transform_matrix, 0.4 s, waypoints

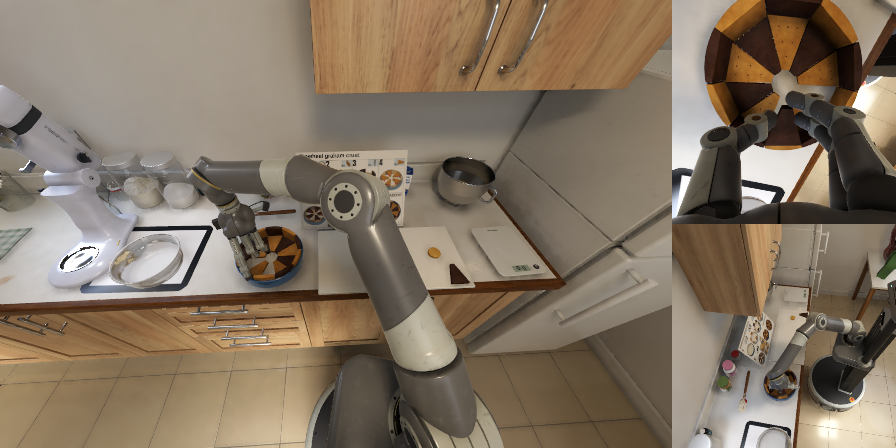R 421 527 87, -1 -14 -99, -85 -52 8, 22, tips 0 -21 175, 30 10 175, 0 24 178, -30 118 162. Base. Head 11 47. Camera 18 171 694, 67 13 -73, 18 -98 0
matrix: 0.524 -0.852 -0.006 0.421 -0.844 -0.518 -0.142 0.527 0.118 0.079 -0.990 0.087; gripper: 0.022; thumb: 0.000 -0.021 0.175; index: 0.030 0.010 0.175; middle: 0.000 0.024 0.178; ring: -0.030 0.118 0.162
base: 0.000 0.000 0.000
head: 0.186 0.822

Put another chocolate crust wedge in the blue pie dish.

matrix: 0.522 -0.853 -0.005 0.421 -0.845 -0.516 -0.139 0.524 0.116 0.077 -0.990 0.080; gripper: 0.007; thumb: 0.000 -0.013 0.172; index: 0.030 0.011 0.175; middle: 0.000 0.009 0.173
head: 0.184 0.821
